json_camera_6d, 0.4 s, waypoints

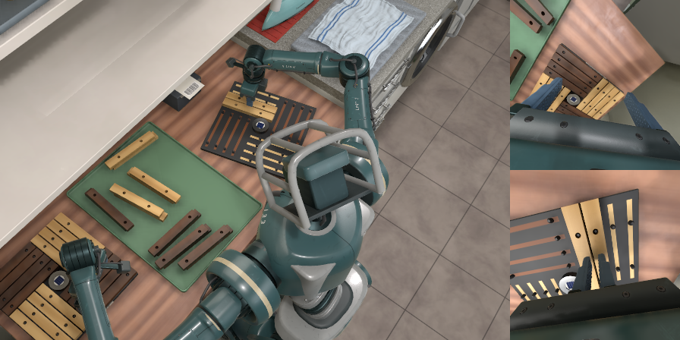R -13 -231 1883, -6 51 86, 33 -80 50, 13. L -382 284 1367, -6 51 86, -18 84 -52, 110. Base. Camera 2399, 6 -51 -86
{"right": {"position": [-0.013, -0.231, 1.883], "rotation": [-0.942, -0.316, 0.116, 0.330, -0.802, 0.498], "gripper": 0.013}, "left": {"position": [-0.382, 0.284, 1.367], "rotation": [0.981, 0.187, -0.041, -0.181, 0.837, -0.516], "gripper": 0.110}, "base": [0.000, 0.000, 0.000]}

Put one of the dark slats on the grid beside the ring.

{"right": {"position": [-0.051, -0.108, 1.789], "rotation": [-0.998, -0.045, -0.054, 0.011, -0.859, 0.511], "gripper": 0.034}, "left": {"position": [-0.382, 0.285, 1.367], "rotation": [0.981, 0.188, -0.040, -0.181, 0.838, -0.514], "gripper": 0.110}, "base": [0.000, 0.000, 0.000]}
